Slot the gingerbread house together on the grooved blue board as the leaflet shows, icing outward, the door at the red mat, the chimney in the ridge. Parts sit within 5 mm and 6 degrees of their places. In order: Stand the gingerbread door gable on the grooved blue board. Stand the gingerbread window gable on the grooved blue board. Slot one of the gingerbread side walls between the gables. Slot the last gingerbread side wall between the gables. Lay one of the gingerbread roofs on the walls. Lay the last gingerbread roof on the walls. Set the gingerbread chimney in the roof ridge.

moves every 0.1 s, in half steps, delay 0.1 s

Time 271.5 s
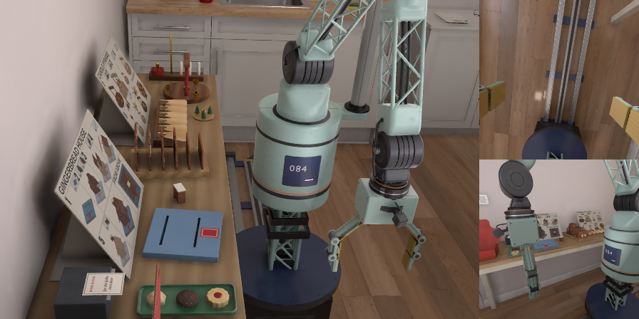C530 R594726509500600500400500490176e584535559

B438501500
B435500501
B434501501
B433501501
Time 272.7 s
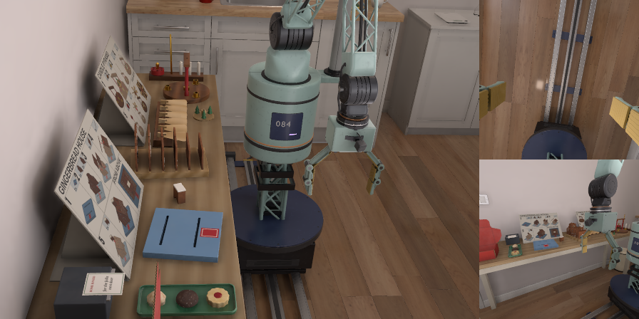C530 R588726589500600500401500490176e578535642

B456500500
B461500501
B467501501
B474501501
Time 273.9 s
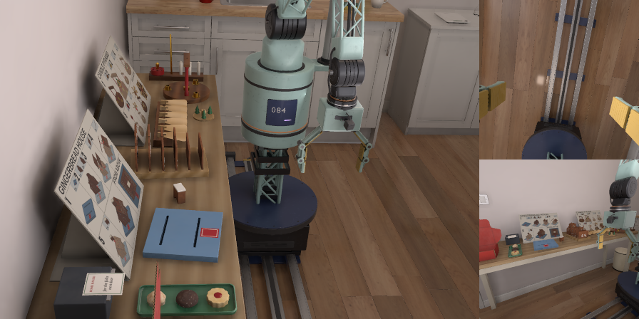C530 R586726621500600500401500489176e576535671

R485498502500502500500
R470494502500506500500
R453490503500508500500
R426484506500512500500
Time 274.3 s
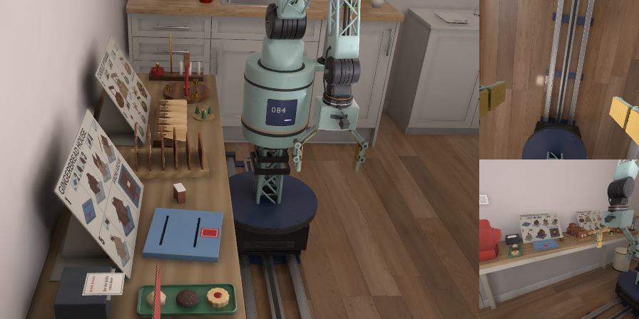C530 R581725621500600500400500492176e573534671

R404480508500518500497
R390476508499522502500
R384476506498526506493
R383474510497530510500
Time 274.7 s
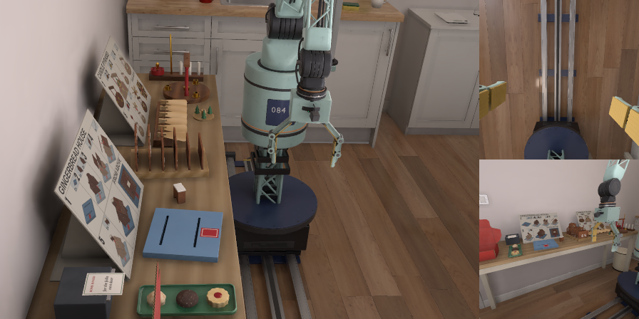C530 R563721623501600499400501504175e559530674

R381474509496534513495
R381474508494536515500
R381474508493538517495
R381476509493538517500
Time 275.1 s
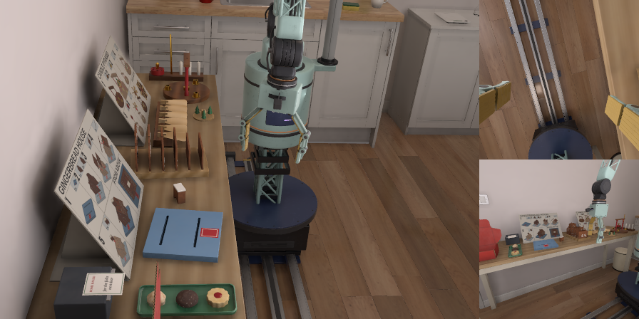C530 R537715625495600496404496529164e545525680

R379474507491540516496
R379474507491540518500
R379476507491542518500
R380476505488542519500
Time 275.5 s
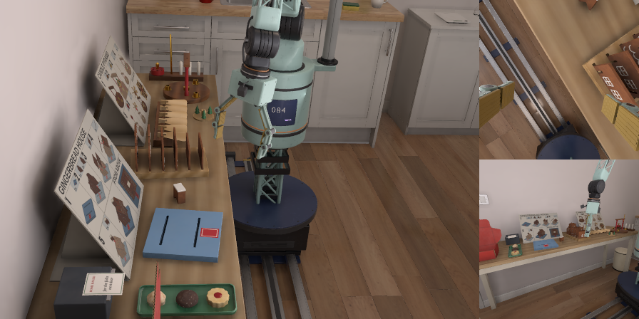C530 R508710627484598492420492559155e534522686

R378476505488540519500
R380476505488540519500
R378480505488540521497
R378480505486538521500
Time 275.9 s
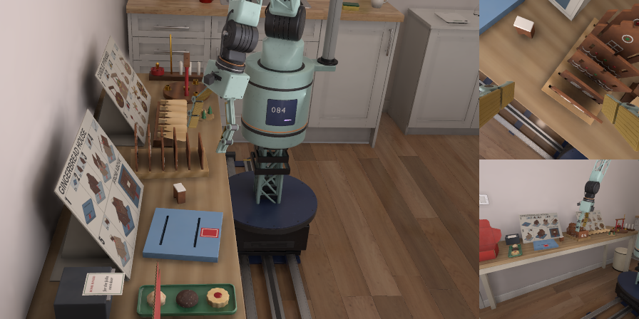C530 R481705629472596491443491582155e524521690

R379482503486536521500
R378486505486534519500
R383492502486532519500
R391498502487528517500
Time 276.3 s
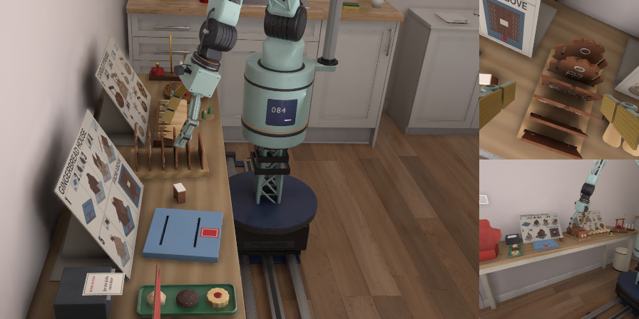C530 R455702631460591491468496595152e514522692

R408506501490522514500
R432510499495516511500
R457514496497510510500
R479512494
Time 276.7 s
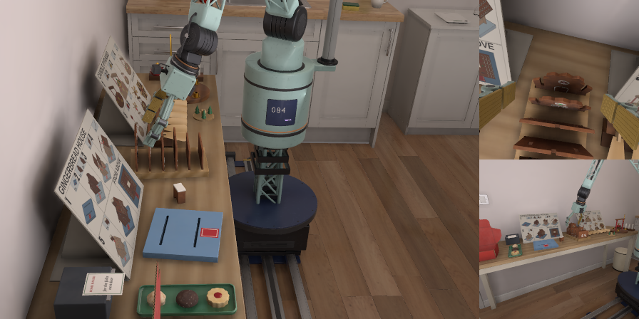C530 R438704632454588492482500598152e505526690

R489508495498502506500
hold
hold
R500500500
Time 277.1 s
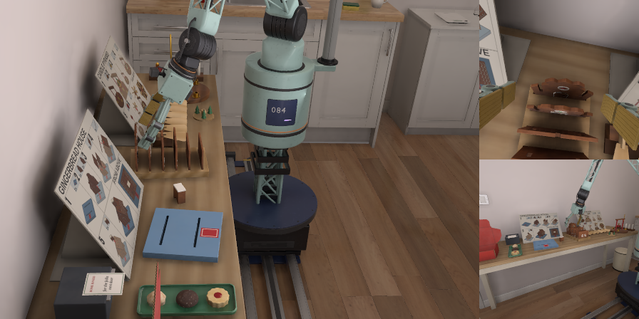C530 R435706631451587492485500599152e503529688

hold
R500502500
R499508502
R495516503
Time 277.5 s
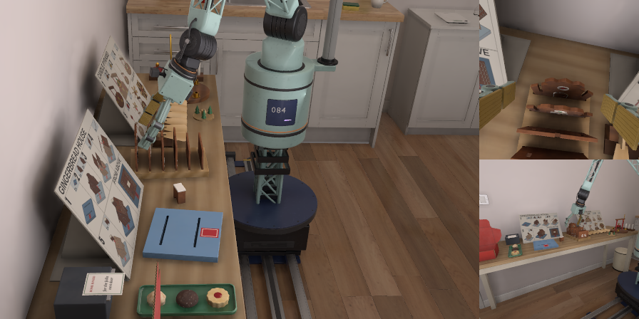C530 R435706631451587492485500599152e503529688

R491528504
R488536505
R482540503
R479538500
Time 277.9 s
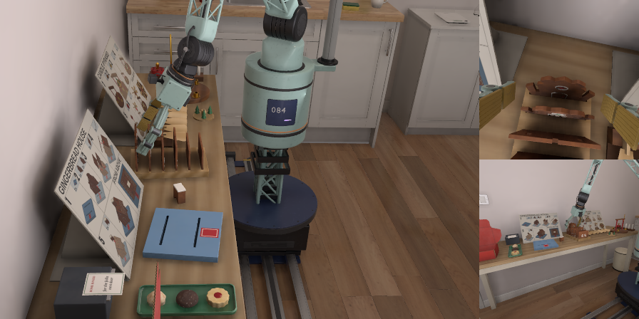C530 R433712632451587492485500599152e500533685

R480534498
R484530498
R488522499
R492514498
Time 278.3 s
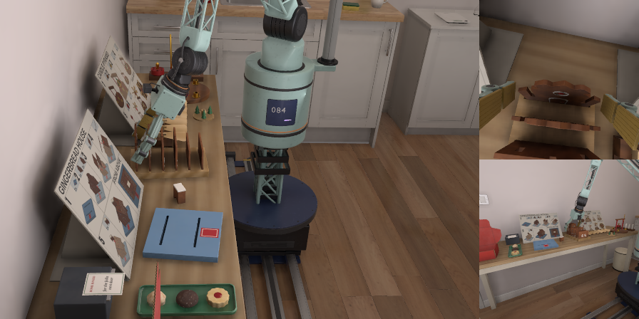C530 R429719632451587493485500599152e495539681

hold
R500502500
hold
R500500500500500500468
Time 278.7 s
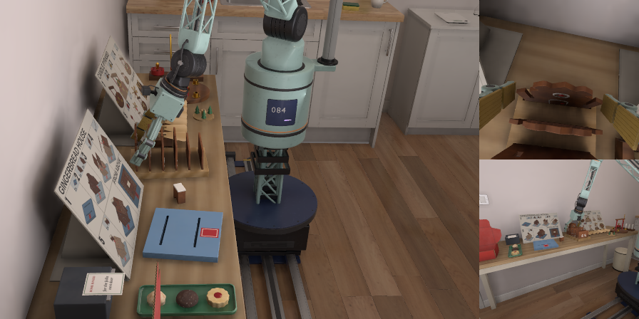C530 R428721632451587492485500599152e494540680

hold
hold
hold
hold
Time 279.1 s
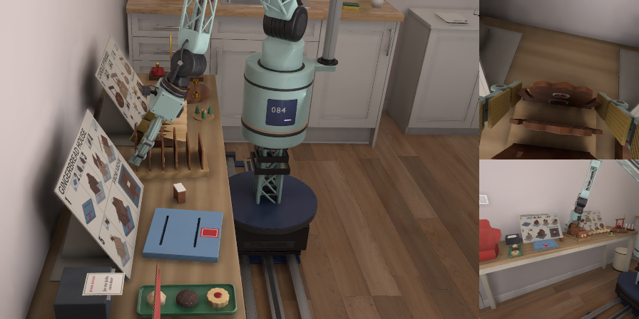C530 R428721632451587492485500599130e494540680

hold
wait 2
R500494500
R500486500
R500474500
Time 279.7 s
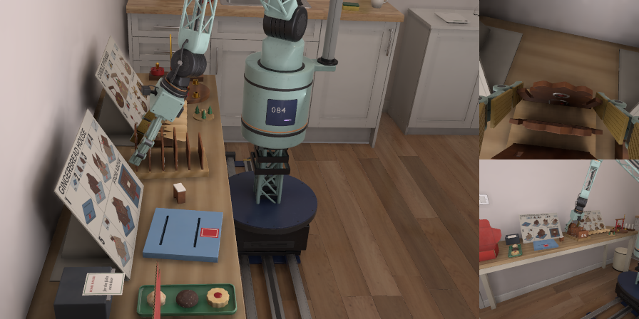C530 R428721632451587492485500599129e494540680

R500464500
R501448498498500501500
R500432494495500503500
R502418484493498504500
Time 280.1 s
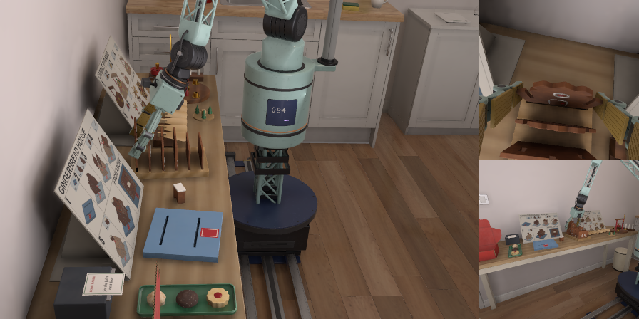C530 R428713632450586491484501599129e497534685

R504408470490498505500
R506408443489500509500
R508418421489502509500
R514436402491504510500
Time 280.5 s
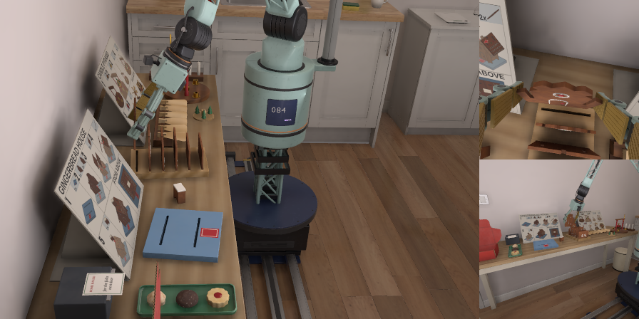C530 R428696627448584485483507598129e505524694

R521452392491504508500
R527474385492506506500
R533488387494508507500
R541502387497510503500
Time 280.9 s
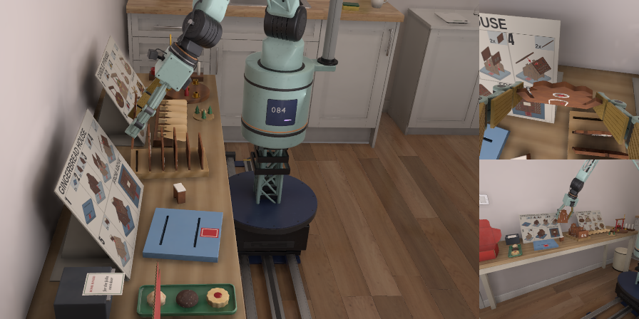C530 R433683602443580484488511599129e512526687

R548512391499510502500
R557522396500512500500
R564528402501512498500
R570536408504510495500
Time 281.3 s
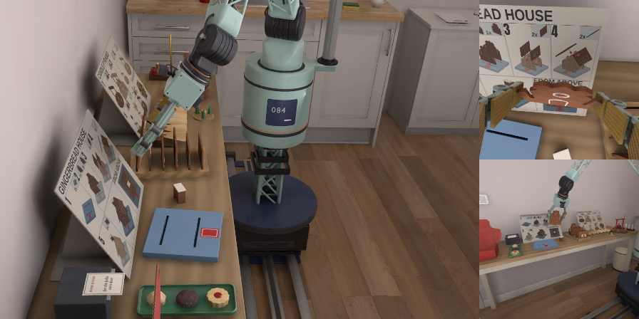C530 R442685581442581489496510599129e519538670

R574542415504510493500
R578546423505508491500
R581552428505506491500
R581558434504500493500
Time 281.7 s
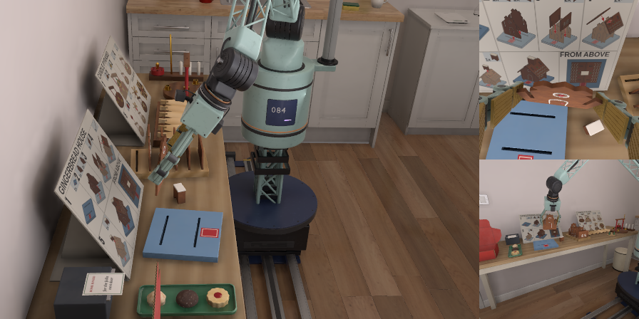C530 R458693562445584499507505600129e526555654

R579562442502496494500
R570560451499494496500
R557558462499492498500
R538548476499492498500
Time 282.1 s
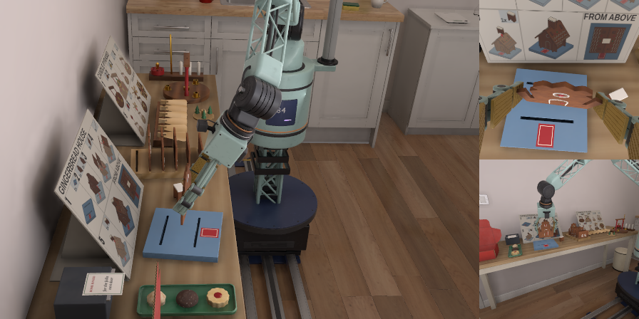C530 R477707546449586504508500600129e534570642

R522536488499494498500
R510524495
R502514499
R500506500
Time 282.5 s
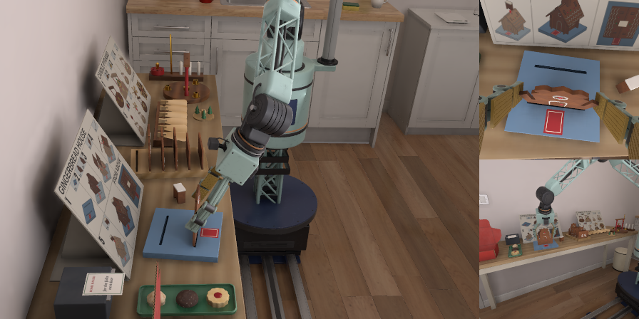C530 R483715543450586502504500600129e537576639

hold
hold
hold
R498502499
R498502499501500496500
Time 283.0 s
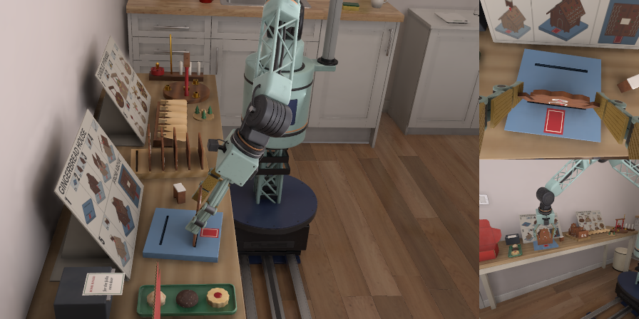C530 R483716543450587502504500600129e537576638

R498500499502500494500
R496500499500500492500
R498502499500500494500
R498508501
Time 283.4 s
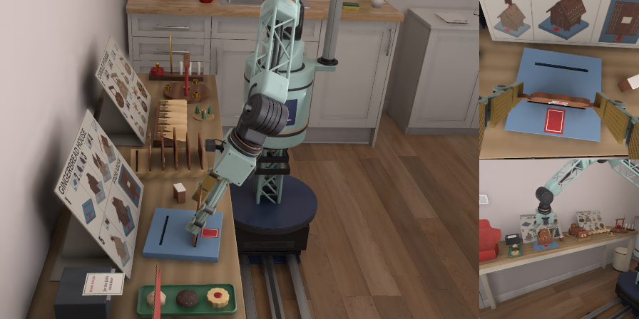C530 R483716543453588502504499600129e535576639

R499510502
R499514502
R500500500
hold
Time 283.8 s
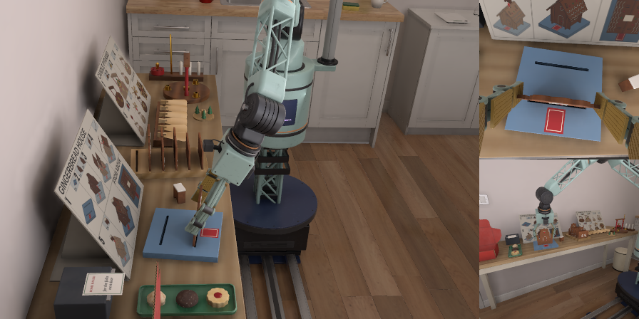C530 R483716542454589502504500600129e534577639

hold
hold
hold
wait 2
R498494499
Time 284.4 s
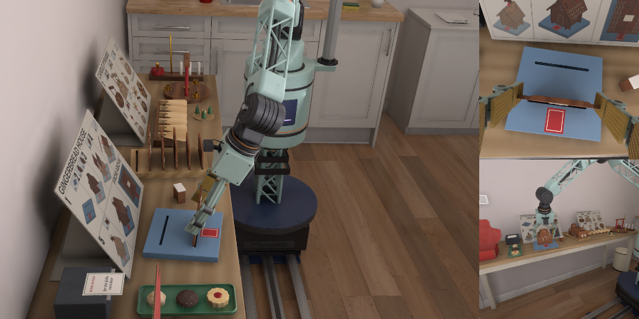C530 R483716542455589502504500600129e534576639

R498490499
R500488500
R500490500
R500494500501500498500
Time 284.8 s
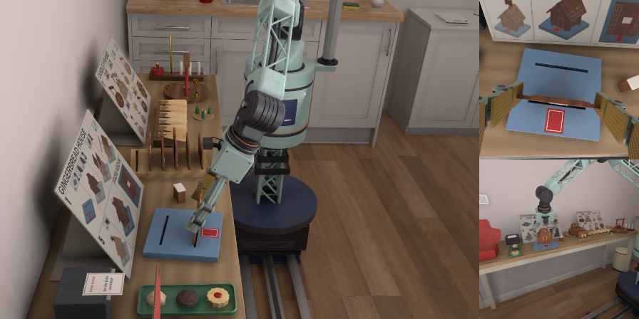C530 R483715542455589502504500600129e534576639

R500498500500500494500
R498500499500500492500
R496498499499502489500
hold
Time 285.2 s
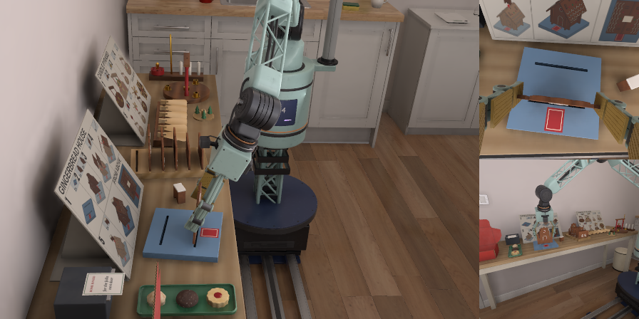C530 R482714543458591502504499600129e533575640

R500502500500500494500
R500506500
R498510501
R500510500
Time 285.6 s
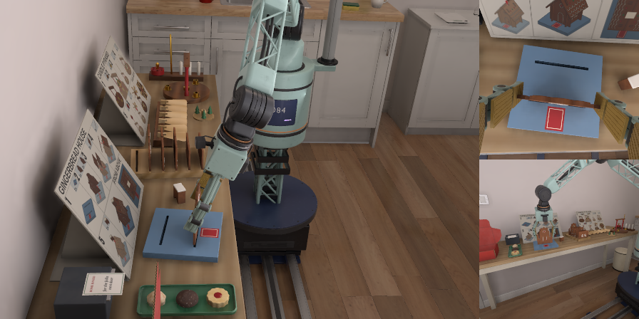C530 R482715542462592502504499600129e531575640

R500510500
R500510500
R499512502
R499512502
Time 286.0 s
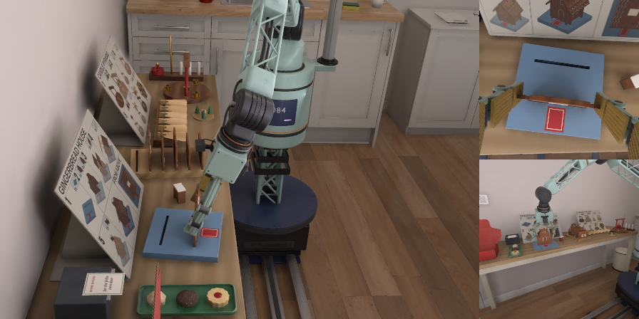C530 R482717542462592502504499600129e530576639

R500510500
R500508500
R500506500
hold
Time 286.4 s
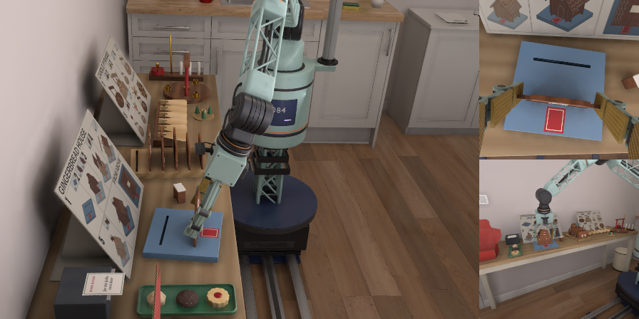C530 R482719543462592502504499600129e530577639

R501502498
hold
hold
R500500500
hold
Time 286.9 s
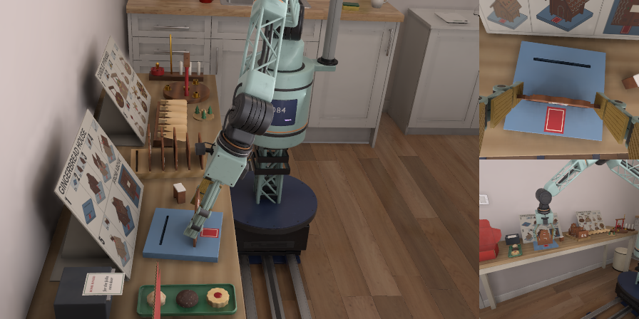C530 R482719543462592502504499600129e530578639

hold
hold
R500500500500500500516
hold
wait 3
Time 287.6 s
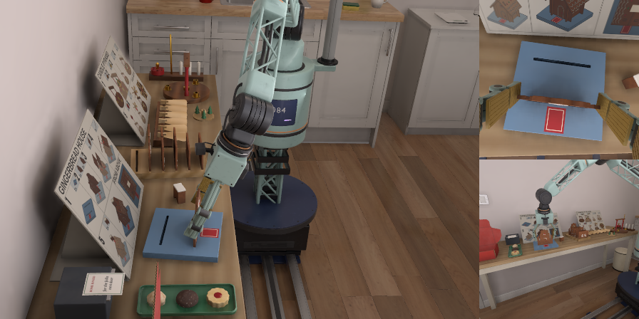C530 R482719543462592502504499600143e530577639

hold
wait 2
R502496499
R504490499
R509478498
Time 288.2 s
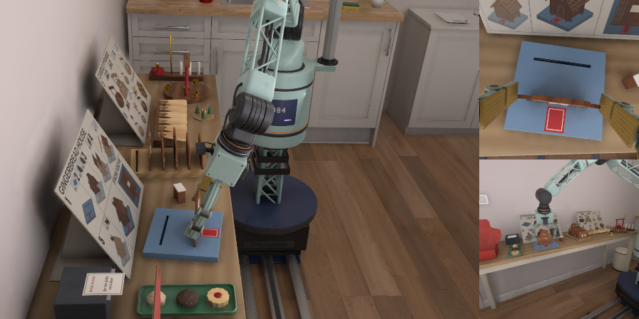C530 R482719542462592502504499600145e531577639

R513468499
R516458501
R515450504498502499500
R496444513496510499500
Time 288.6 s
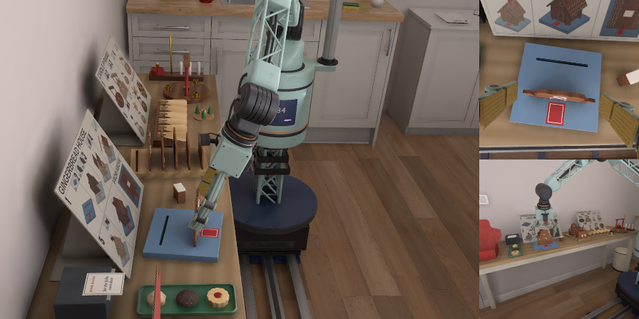C530 R485711542462592502504500600145e532573641

R469442529495516496485
R444446544491524493500
R428448556490532493460
R421454567490536491460
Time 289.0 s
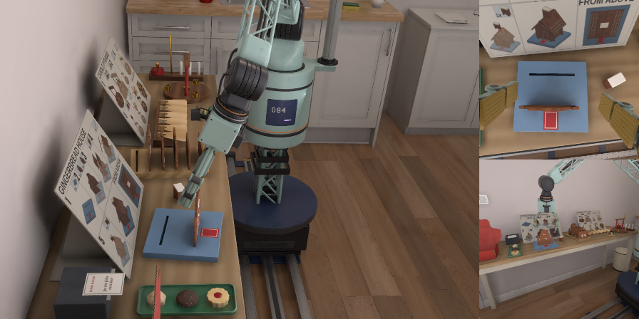C530 R477699550464593501519506598141e529563648

R419458572492540491460
R421462579492544491460
R426468583493546490460
R430472590493548490460
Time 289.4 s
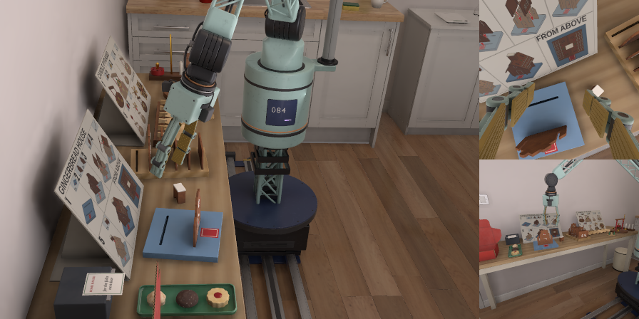C530 R462691564469595503544512589092e517551659

R437476596495548490460
R446480601496548491460
R453484605498548491473
R460490609501546490500
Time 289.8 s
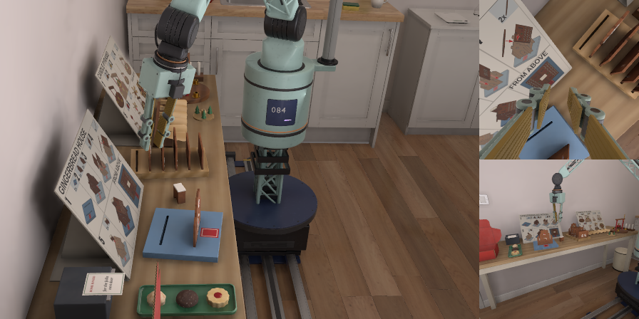C530 R447685588479598506577513563027e507541672

R468496612501546490500
R474504611503544490500
R481510611507540490500
R486518600509532490500
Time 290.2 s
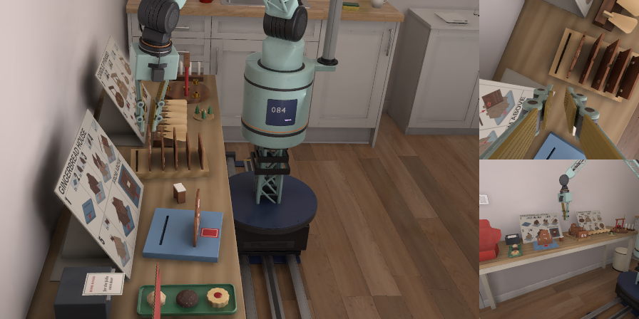C530 R441685612488599509594508534022e499533685

R491524583511526491500
R496526559510518493500
R496526534507510496500
R499520516507506498500
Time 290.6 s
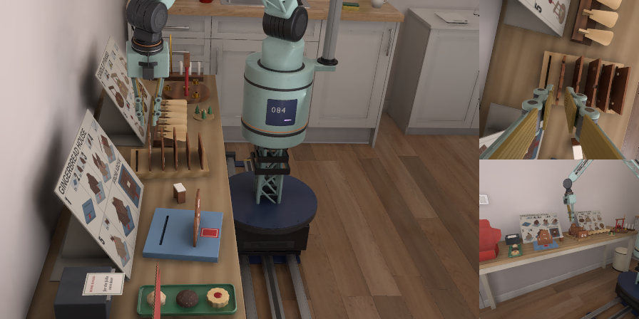C530 R439690628497599515599501517022e493531691

R500514506
R499508502
hold
hold
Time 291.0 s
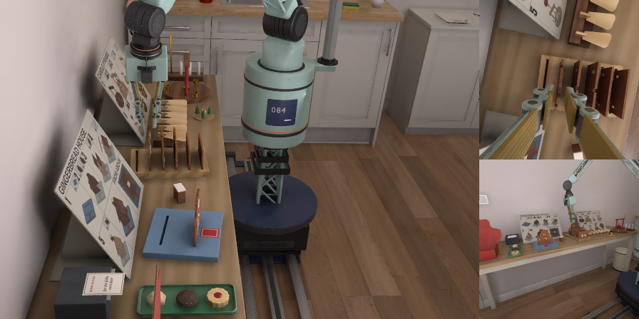C530 R439692630498598517599500515022e492533690

hold
R499508502
R501518504
R500528506
R500534506
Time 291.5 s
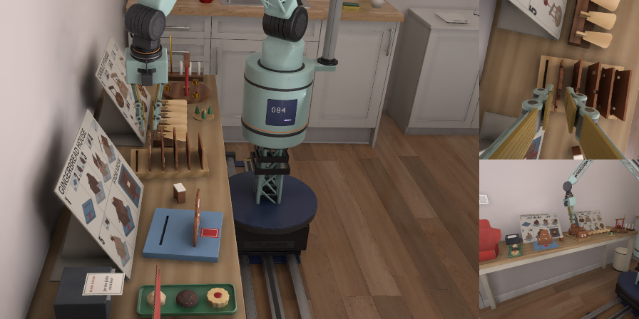C530 R439695630498598518599500515022e491534689

R498538506
R498534506
R499524504
R499514502
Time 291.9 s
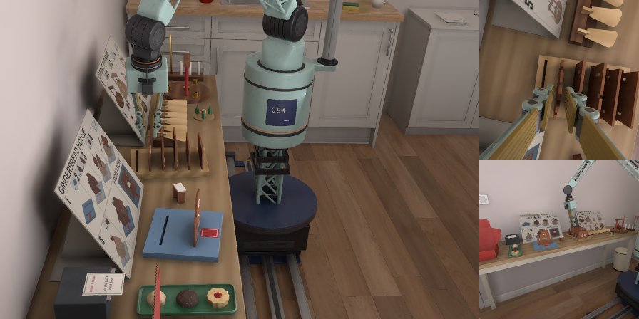C530 R439703631498598518599500515022e489537687

hold
hold
hold
R500500500500500500478
hold
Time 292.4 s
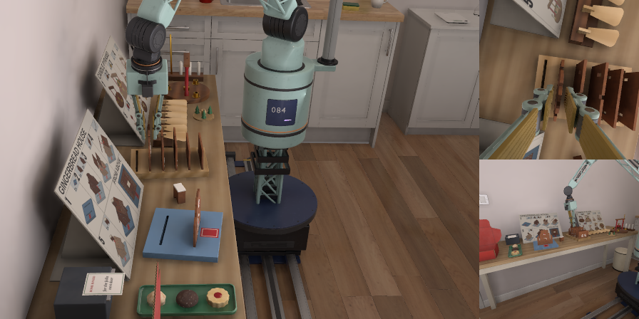C530 R439704632497598518599500515022e488537686

hold
hold
hold
hold
